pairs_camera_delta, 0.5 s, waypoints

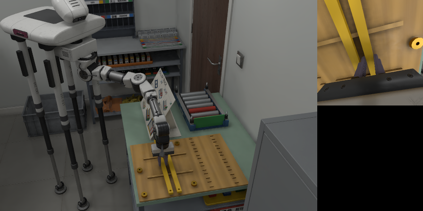R 22 305 1629, 1 84 54, -98 11 -15, 21. Base. Camera 1169, -2 -84 -54

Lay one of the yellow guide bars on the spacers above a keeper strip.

position x=+0 y=-27 z=-17 grip=-9 | base forward=+0 left=+0 turn_left=+0.0
